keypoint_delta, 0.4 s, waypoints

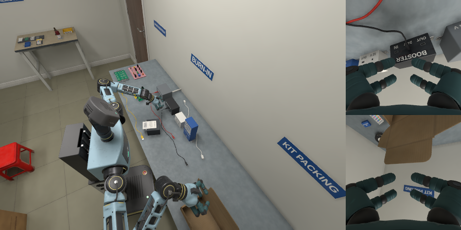R 163 754 132, 81 58 -9, 2 14 99, 25, tips 19 -20 109, 19 20 109, -19 20 109, -19 -20 109. L -74 1029 944, 62 76 18, -12 -13 98, 26, tips 19 21 109, 19 -21 109, -19 -21 109, -19 21 109. Base. Camera 1146, 2 78 63, 100 -2 0

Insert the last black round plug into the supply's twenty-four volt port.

R499499502499499496499501504t500500499i500500500m500500500r500500500 L499501502500499504501500495t500500500i500499500m500500500r500500500 B509464500
